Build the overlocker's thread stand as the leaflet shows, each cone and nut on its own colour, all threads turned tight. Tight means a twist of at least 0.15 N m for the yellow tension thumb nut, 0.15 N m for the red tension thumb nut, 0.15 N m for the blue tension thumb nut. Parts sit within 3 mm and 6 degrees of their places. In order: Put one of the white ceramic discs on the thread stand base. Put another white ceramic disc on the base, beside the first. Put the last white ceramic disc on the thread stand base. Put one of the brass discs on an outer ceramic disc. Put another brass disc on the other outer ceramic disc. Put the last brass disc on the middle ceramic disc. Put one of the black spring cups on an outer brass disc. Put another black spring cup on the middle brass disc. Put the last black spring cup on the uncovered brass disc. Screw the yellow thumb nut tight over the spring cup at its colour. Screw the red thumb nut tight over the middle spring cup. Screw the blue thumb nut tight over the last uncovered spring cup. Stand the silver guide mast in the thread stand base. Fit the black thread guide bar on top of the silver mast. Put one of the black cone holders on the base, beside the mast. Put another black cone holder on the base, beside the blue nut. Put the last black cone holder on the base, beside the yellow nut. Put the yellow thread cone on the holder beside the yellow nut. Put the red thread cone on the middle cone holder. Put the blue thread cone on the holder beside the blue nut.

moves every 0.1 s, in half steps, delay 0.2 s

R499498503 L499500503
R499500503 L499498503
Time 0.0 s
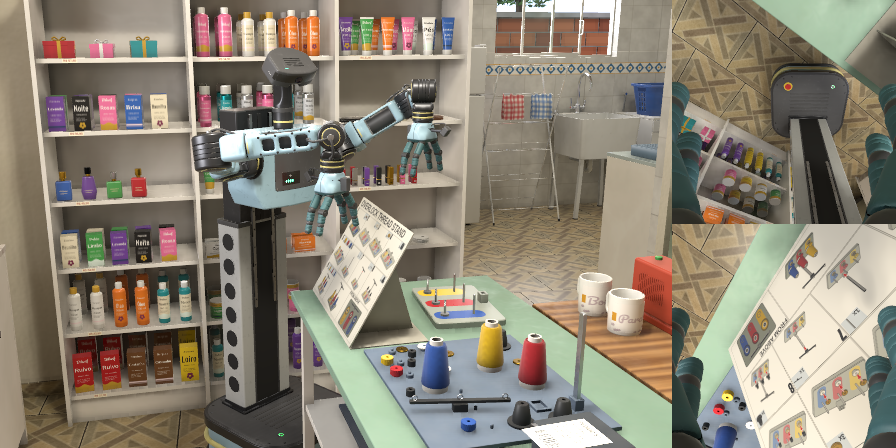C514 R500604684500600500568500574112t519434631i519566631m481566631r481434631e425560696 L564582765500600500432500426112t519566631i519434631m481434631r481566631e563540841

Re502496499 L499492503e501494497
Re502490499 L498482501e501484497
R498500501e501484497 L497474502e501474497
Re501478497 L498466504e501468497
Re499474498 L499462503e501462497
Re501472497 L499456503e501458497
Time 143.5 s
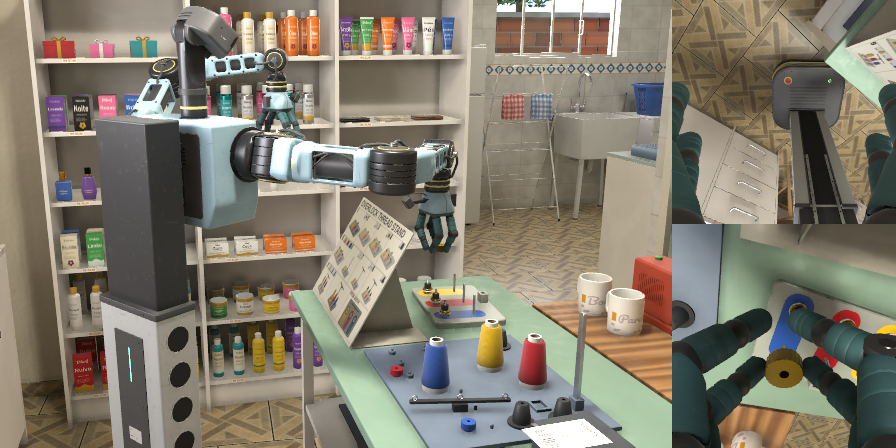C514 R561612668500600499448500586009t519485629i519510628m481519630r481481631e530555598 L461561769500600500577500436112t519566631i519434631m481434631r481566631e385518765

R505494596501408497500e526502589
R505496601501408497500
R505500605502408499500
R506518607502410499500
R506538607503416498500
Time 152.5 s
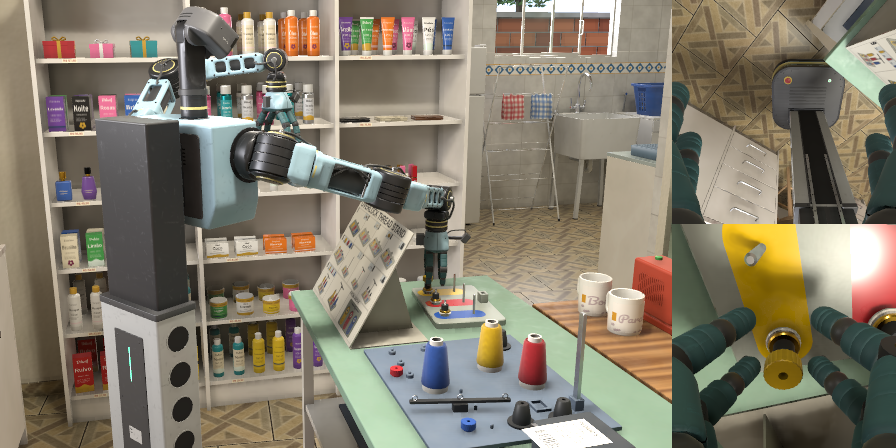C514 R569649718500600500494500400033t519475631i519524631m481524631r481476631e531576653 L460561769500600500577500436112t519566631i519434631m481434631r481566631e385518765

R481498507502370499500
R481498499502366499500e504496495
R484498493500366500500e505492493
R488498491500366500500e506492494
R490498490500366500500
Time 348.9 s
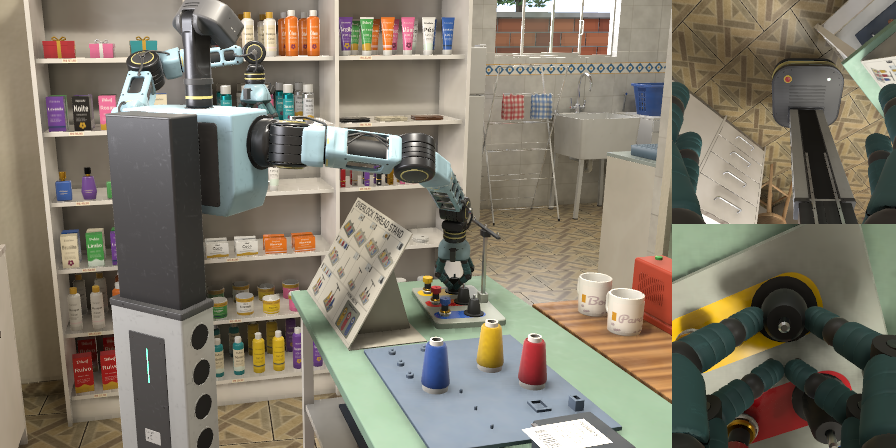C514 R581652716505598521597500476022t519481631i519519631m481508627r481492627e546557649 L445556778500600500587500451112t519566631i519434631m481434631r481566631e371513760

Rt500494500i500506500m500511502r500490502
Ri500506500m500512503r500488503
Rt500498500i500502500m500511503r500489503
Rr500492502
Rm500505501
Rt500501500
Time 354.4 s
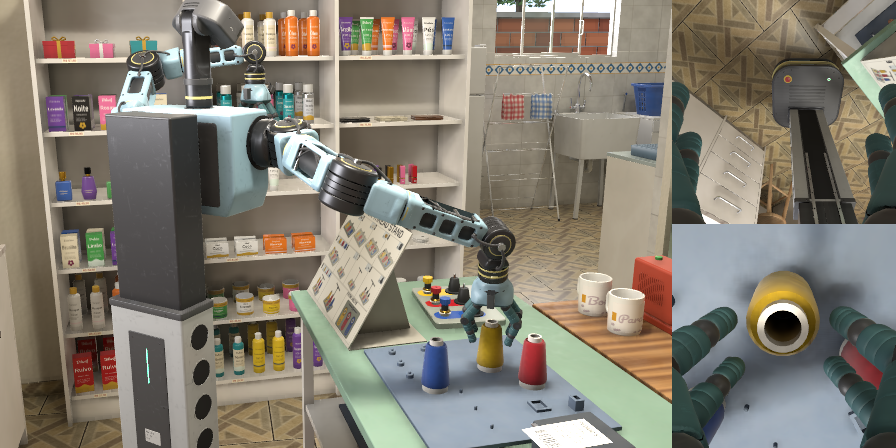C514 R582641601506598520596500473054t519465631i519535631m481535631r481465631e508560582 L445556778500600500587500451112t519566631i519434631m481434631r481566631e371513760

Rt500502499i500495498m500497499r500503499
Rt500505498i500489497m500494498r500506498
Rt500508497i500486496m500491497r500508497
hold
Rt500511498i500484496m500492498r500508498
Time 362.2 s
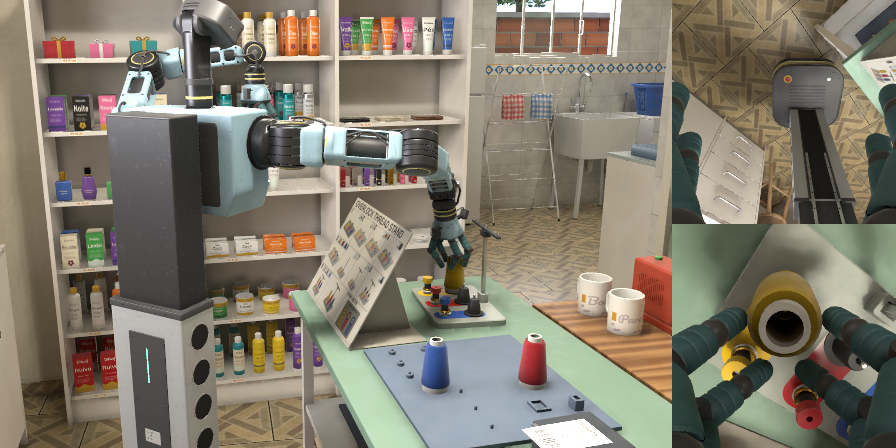C514 R579639718515598515569500428046t519469631i519532631m481516627r481483628e546553644 L445556778500600500587500451112t519566631i519434631m481434631r481566631e371513760

Rt500501500r500492502
Ri500498500
Rt500501500m500502501
hold
Rm500501500
hold
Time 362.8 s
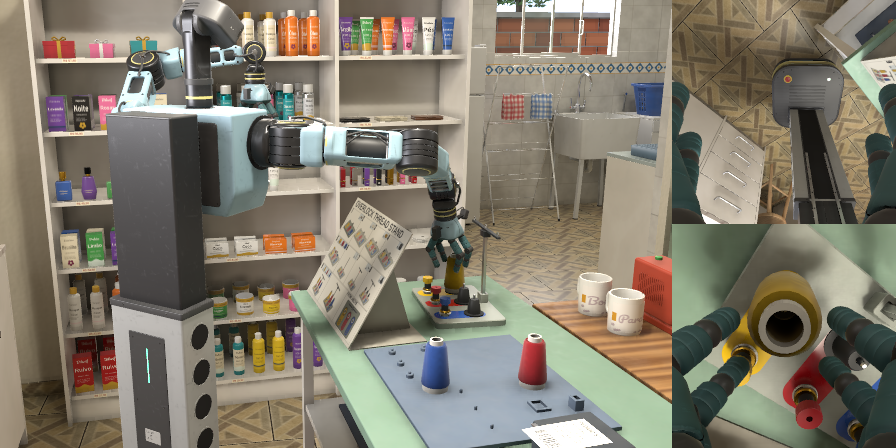C514 R579639718515598515569500428052t519466631i519534631m481533631r481467631e546553644 L445556778500600500587500451112t519566631i519434631m481434631r481566631e371513760

hold
hold
R496476498
R493454492t500498500i500502500m500503500r500497500
R475446464
R451456431
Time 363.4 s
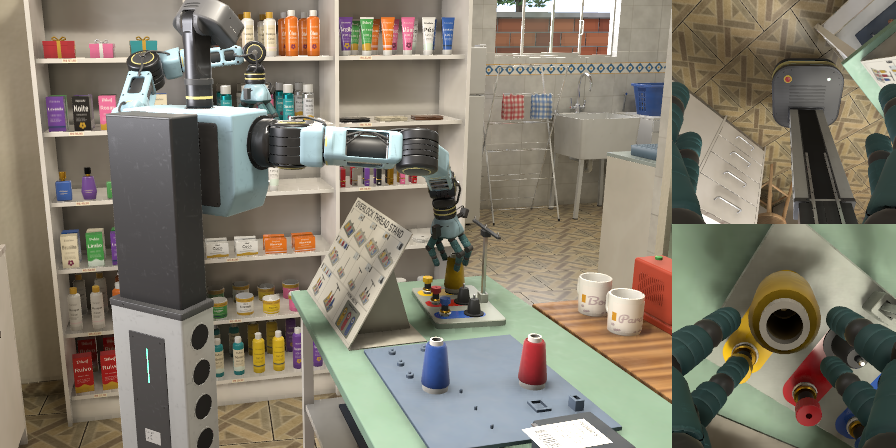C514 R579637718515598515569500428052t519466631i519534631m481533631r481467631e546553643 L445556778500600500587500451112t519566631i519434631m481434631r481566631e371513760

R435472404
R432484391
R445492381
R465494375
R485494370e438508388
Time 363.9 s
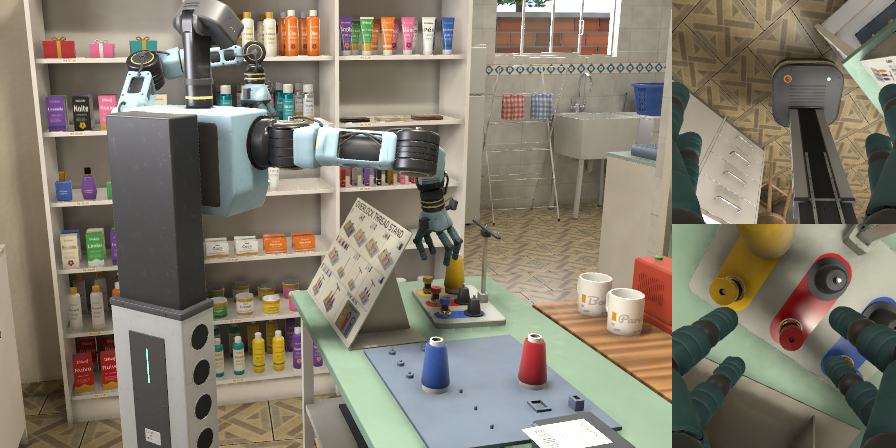C514 R568629700516597515569500428055t519464631i519535631m481536631r481465631e543551623 L445556778500600500587500451112t519566631i519434631m481434631r481566631e371513760

R502494367
R512494368
R521494368
R528494368e425504430
R533492370e430504443
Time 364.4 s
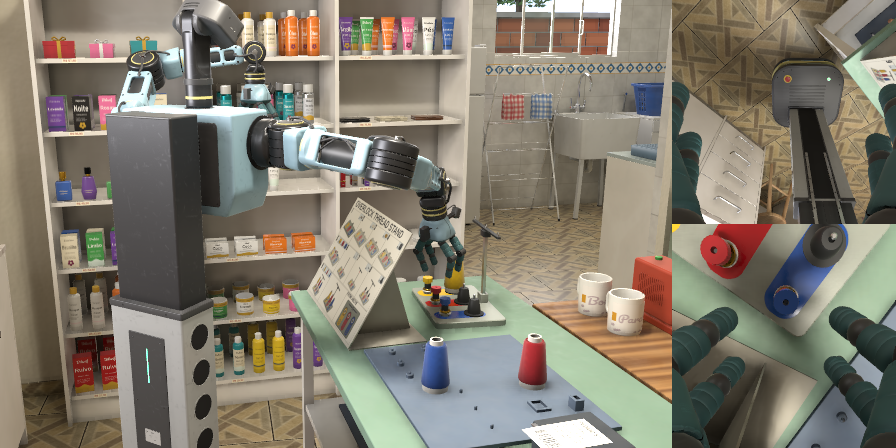C514 R567627671516598515569500428055t519464631i519535631m481536631r481464631e529552597 L445556778500600500587500451112t519566631i519434631m481434631r481566631e371513760

R537494372498500501500e440500456
R541494375e448500466
R544492376e457500474
R545492374e463506480
R545492374
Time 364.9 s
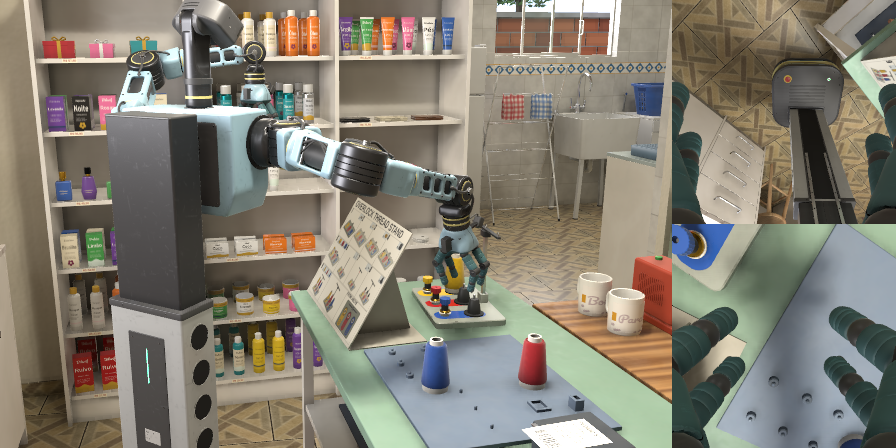C514 R575626641515598515570501428055t519464631i519535631m481536631r481464631e513552584 L445556778500600500587500451112t519566631i519434631m481434631r481566631e371513760

R544492376
R545492377
R545492377
R545494377
R545498377
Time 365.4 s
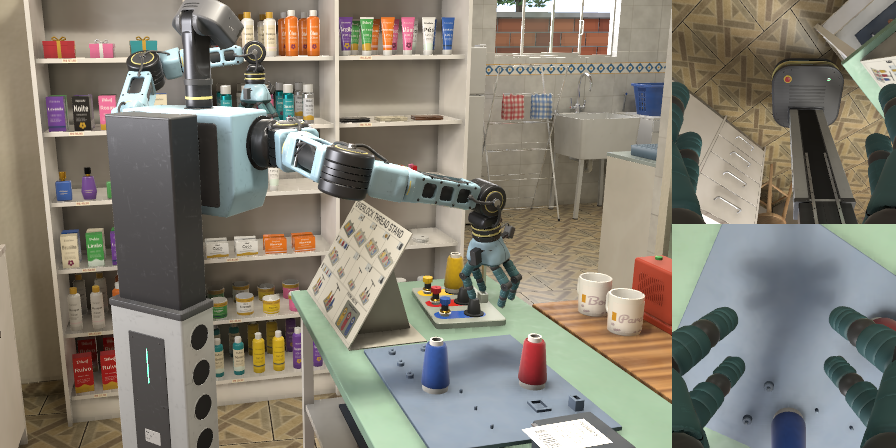C514 R586625613515598515570501428055t519464631i519535631m481536631r481464631e507553581 L445556778500600500587500451112t519566631i519434631m481434631r481566631e371513760

R544508380
R540520389
R529532418
R517538453
R505528481
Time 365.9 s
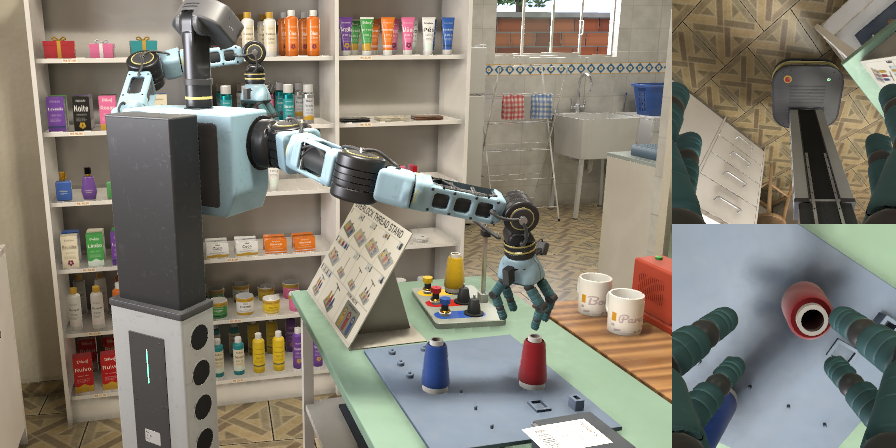C514 R596627586514598516570502428055t519464631i519535631m481536631r481464631e512556584 L445556778500600500587500451112t519566631i519434631m481434631r481566631e371513760

hold
hold
hold
hold
hold
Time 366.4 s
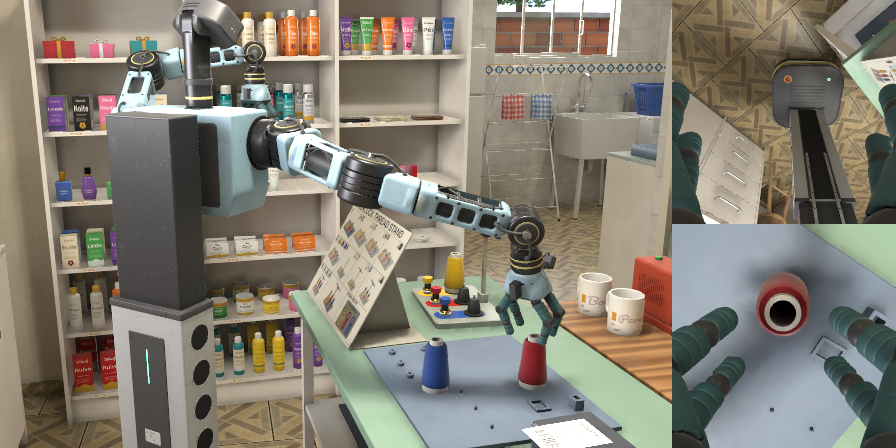C514 R597631582515598515569500428055t519464631i519535631m481536631r481464631e516558586 L445556778500600500587500451112t519566631i519434631m481434631r481566631e371513760

hold
R498498501
R498500501
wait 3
R497508499
R496520500
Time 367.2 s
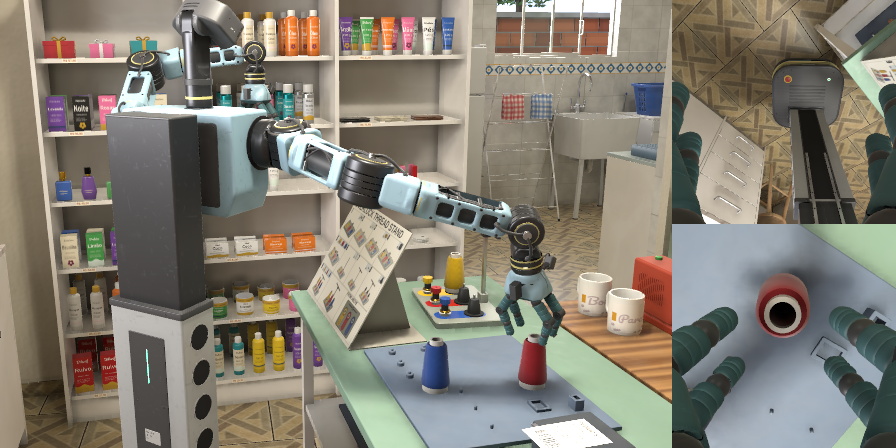C514 R597632582515598515569500428055t519464631i519535631m481536631r481464631e516558587 L445556778500600500587500451112t519566631i519434631m481434631r481566631e371513760

R496530500
R496532500
R497528499
R497524499
R497518499
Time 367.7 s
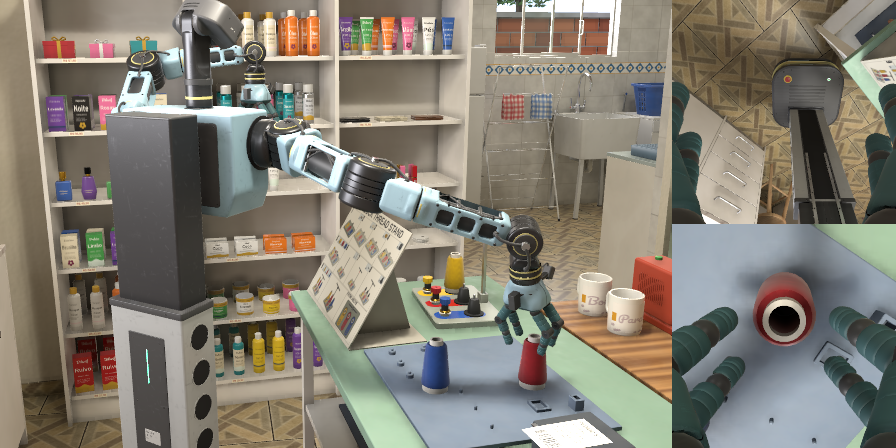C514 R597637582515598515569500428055t519464631i519535631m481536631r481464631e517560587 L445556778500600500587500451112t519566631i519434631m481434631r481566631e371513760

R496514498
hold
R497502499
hold
Rt500506500i500494500m500494500r500506500
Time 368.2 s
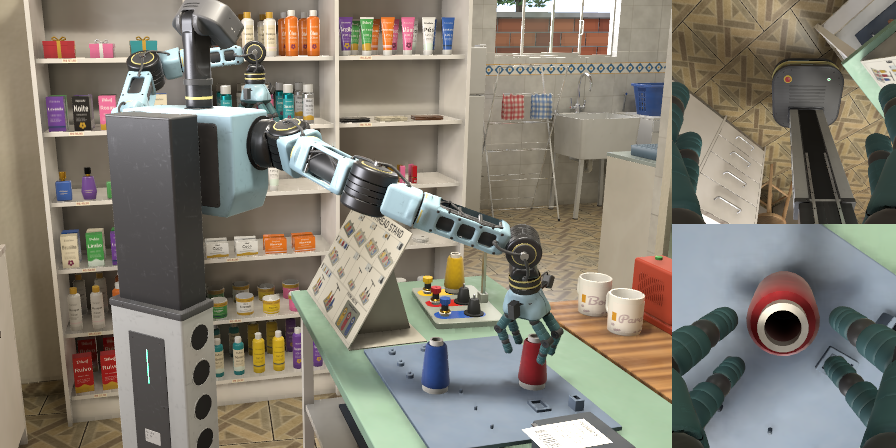C514 R597641582515598515569500428055t519464631i519535631m481536631r481464631e518562589 L445556778500600500587500451112t519566631i519434631m481434631r481566631e371513760

Rt500512500i500488500m500488500r500512500
Rt500512500i500488500m500488500r500512500
Rt500510500i500489500m500489500r500511500
Rt500501499i500496499m500498499r500502499
Rt500504498i500490497m500496498r500505498
Rt500507497i500486495m500493497r500507496
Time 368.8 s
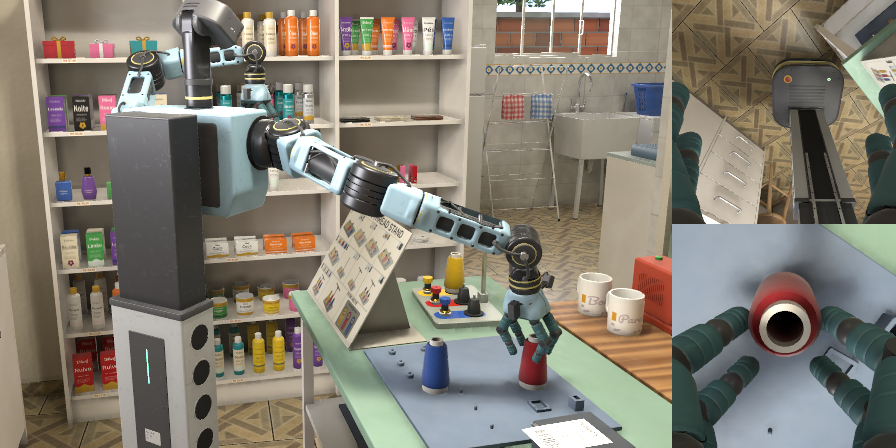C514 R597641582515598515569500428039t519473632i519529632m481524631r481476632e518562589 L445556778500600500587500451112t519566631i519434631m481434631r481566631e371513760

Ri500487496r500507497
Rt500511498i500485496m500492498r500508498
hold
hold
hold
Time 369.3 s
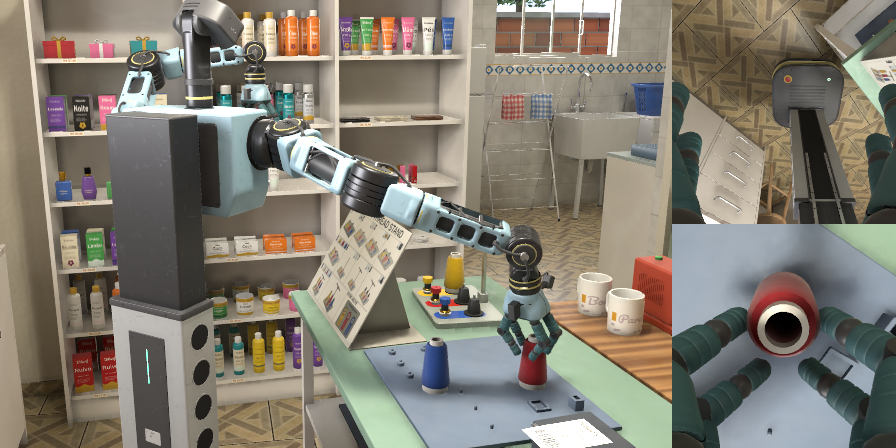C514 R597641582515598515569500428038t519473631i519527631m481517628r481483628e518562589 L445556778500600500587500451112t519566631i519434631m481434631r481566631e371513760

R495490507
R491480517
R481474543
R469472571e466484473
R461472596
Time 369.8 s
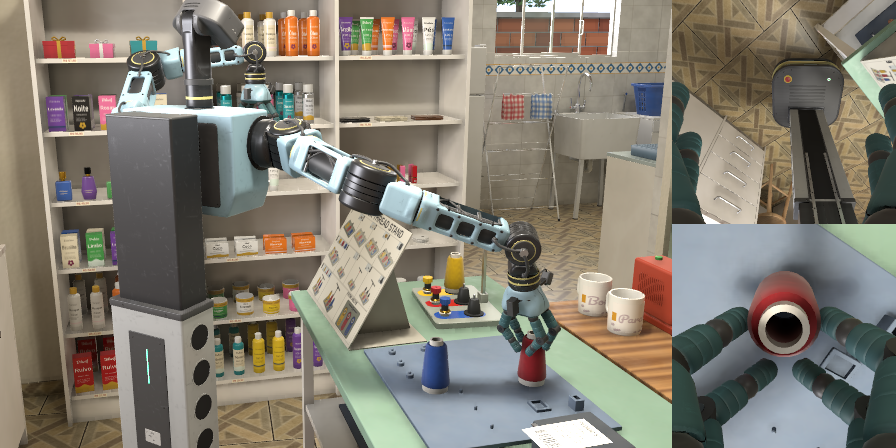C514 R596640584515598515569500428038t519473631i519527631m481513628r481488628e517562588 L445556778500600500587500451112t519566631i519434631m481434631r481566631e371513760

R456472611
R454472617
R453474619
R456474620
R460474622e509490504
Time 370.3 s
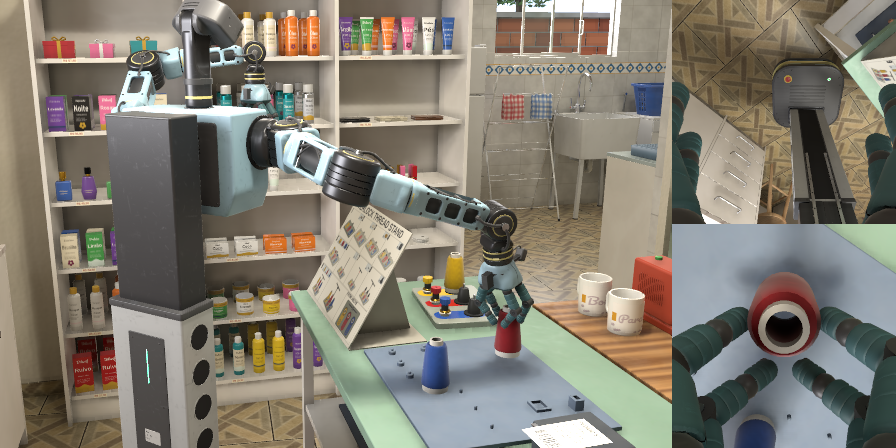C514 R589634604516598514569499428038t519473631i519527631m481513628r481488628e509556582 L445556778500600500587500451112t519566631i519434631m481434631r481566631e371513760

R465474624501502502500e523496512
R470474624e531498517
R475474625
R480474625
R485472626
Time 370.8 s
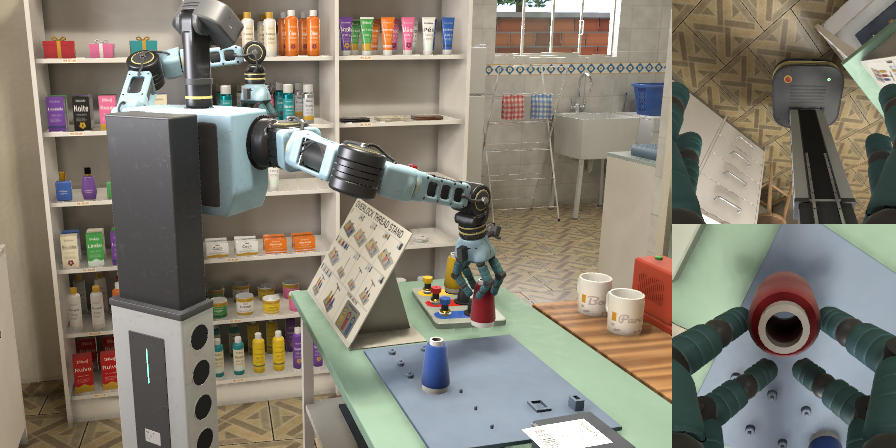C514 R581628635515598513568499427038t519473631i519527631m481513628r481488628e512553583 L445556778500600500587500451112t519566631i519434631m481434631r481566631e371513760

R492472627
R497472627
R501474626
R503474625
R506476626
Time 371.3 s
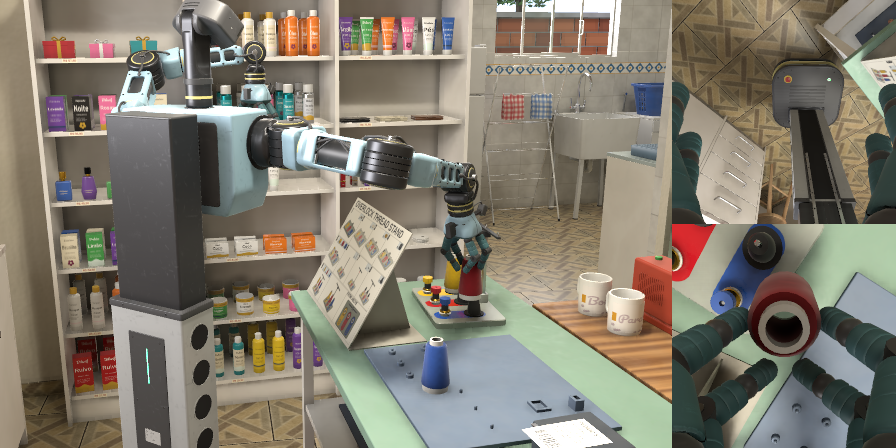C514 R579622664515598513568499427038t519473631i519527631m481513628r481488628e526552594 L445556778500600500587500451112t519566631i519434631m481434631r481566631e371513760

R505484624
R504498615
R502516584
R501526550
R499522519
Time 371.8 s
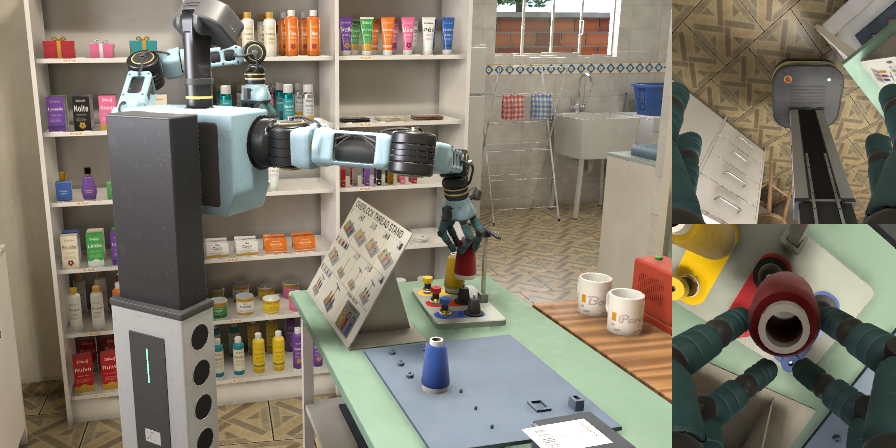C514 R581620692514598513569500427038t519473631i519527631m481513628r481488628e540550615 L445556778500600500587500451112t519566631i519434631m481434631r481566631e371513760

hold
hold
R496498498502500499500
hold
hold
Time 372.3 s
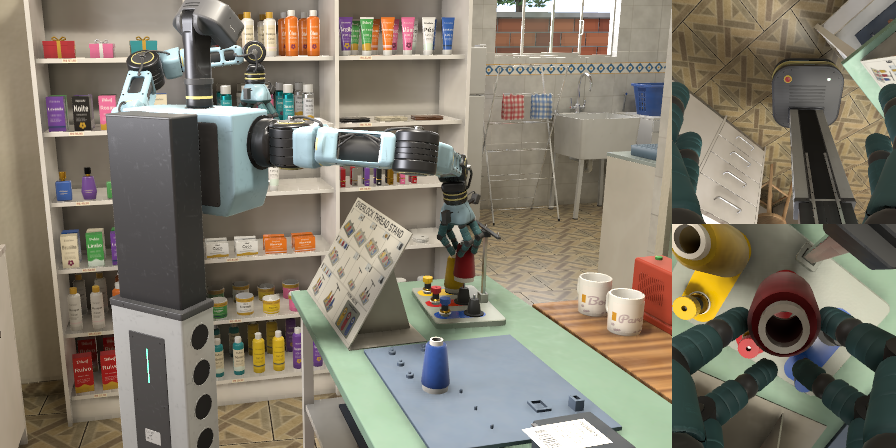C514 R582624697515598514569500427038t519473631i519527631m481513628r481488628e543550621 L445556778500600500587500451112t519566631i519434631m481434631r481566631e371513760

R498500501
R498502501
R498506501
R497508499
R499510498
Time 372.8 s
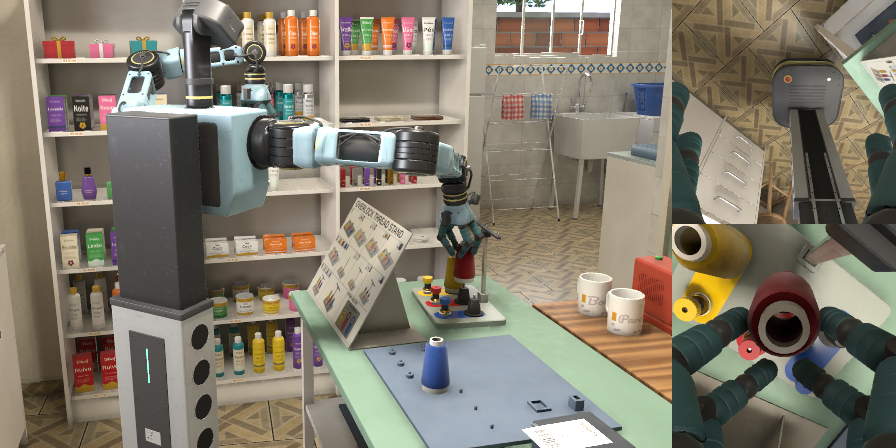C514 R582624697515598514569500427038t519473631i519527631m481513628r481488628e543550621 L445556778500600500587500451112t519566631i519434631m481434631r481566631e371513760

R499510498
R497510499
R497510499
R497510499
R497510499
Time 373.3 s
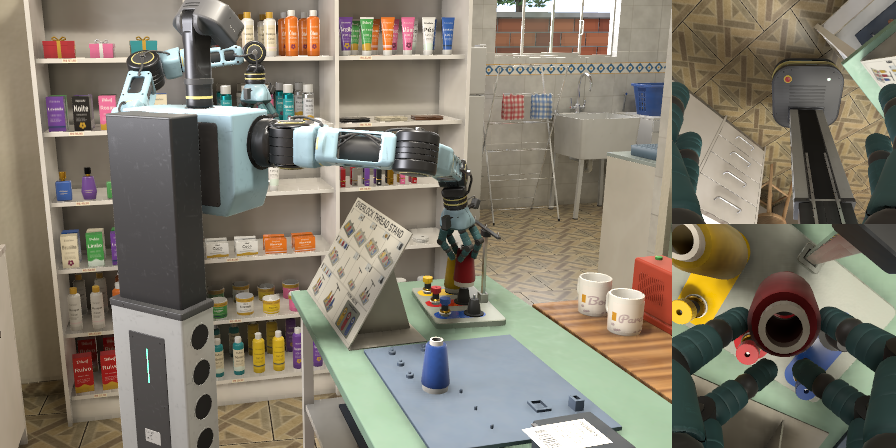C514 R582627697515598514569500427038t519473631i519527631m481513628r481488628e543551622 L445556778500600500587500451112t519566631i519434631m481434631r481566631e371513760

R497510499
R497510499
R497510499
R497512499
R497512499
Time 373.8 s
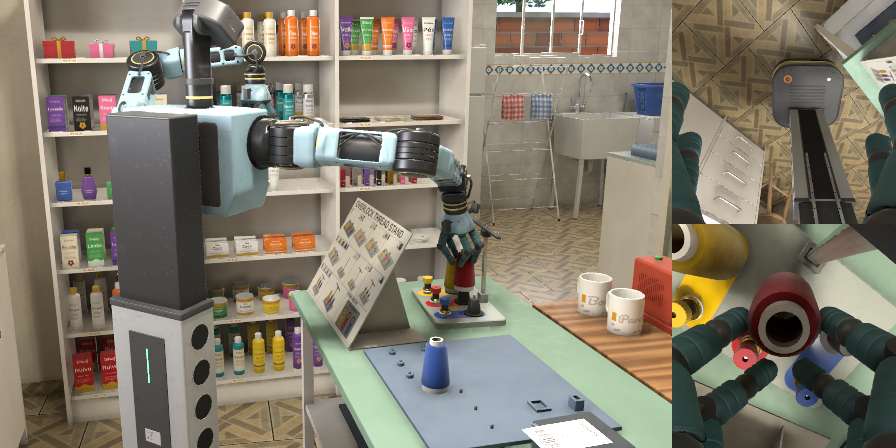C514 R582630697515598514568500427038t519473631i519527631m481513628r481488628e543551623 L445556778500600500587500451112t519566631i519434631m481434631r481566631e371513760

R497512499
R497510499
R496510498
R496510498
R497510499
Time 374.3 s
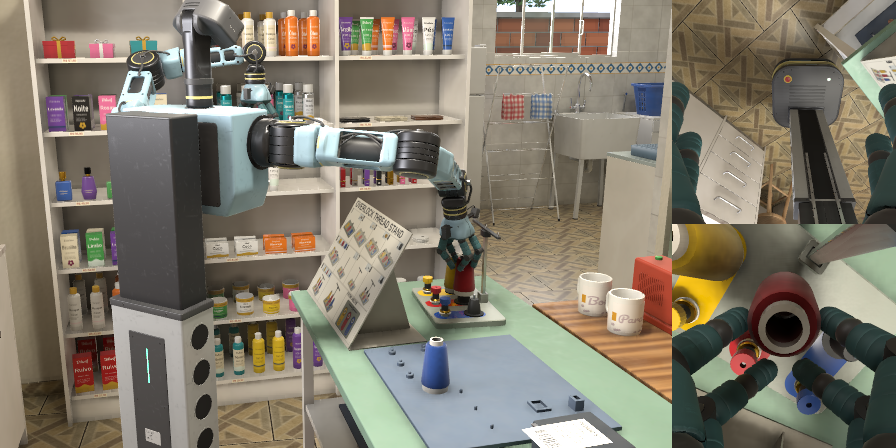C514 R582633697515598514569500427038t519473631i519527631m481513628r481488628e544552624 L445556778500600500587500451112t519566631i519434631m481434631r481566631e371513760

R497510499
R497510499
R497510499e505494509
R497510499
R497510499
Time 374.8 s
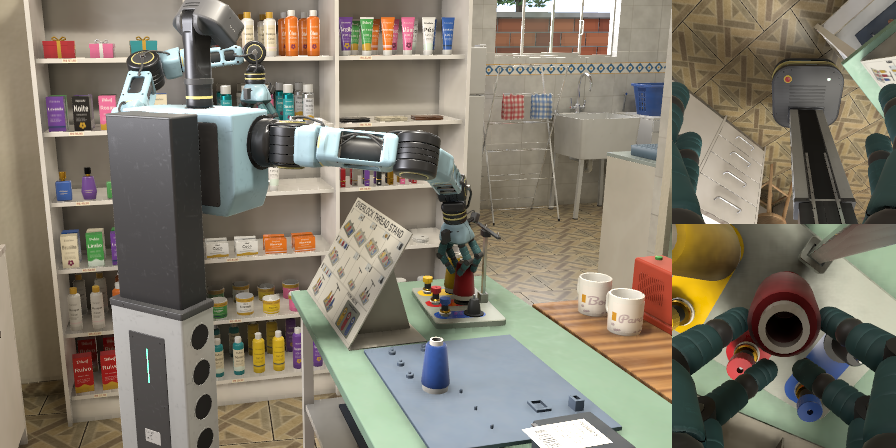C514 R582636697515598514569500427038t519473631i519527631m481513628r481488628e544552625 L445556778500600500587500451112t519566631i519434631m481434631r481566631e371513760

R497510499
R497506499
hold
R497498499
hold
